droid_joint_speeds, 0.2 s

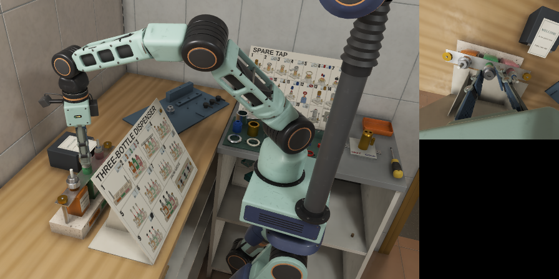R joints -43 40 -39 81 26 68 145, 566 175 1041, 0 0 -100, 57 -82 0, 34. Torso joints 392. Base. Camera -11 902 1722, 23 -79 -57, -95 -32 7

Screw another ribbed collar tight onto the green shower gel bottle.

[-0.02, -0.01, -0.01, 0.03, 0.00, -0.04, 0.02, 0.82, 0.000, 0.000, 0.000, 0.00]
